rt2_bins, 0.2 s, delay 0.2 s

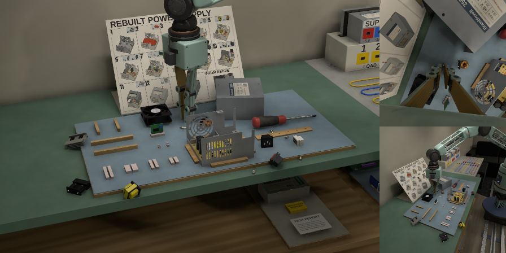R 962 461 35, 0 0 -100, -99 15 0, 9. Base. Camera -236 1515 816, 66 -59 -46, -68 -74 -3

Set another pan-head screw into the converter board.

0 128 128 130 128 128 128 246 128 128 128
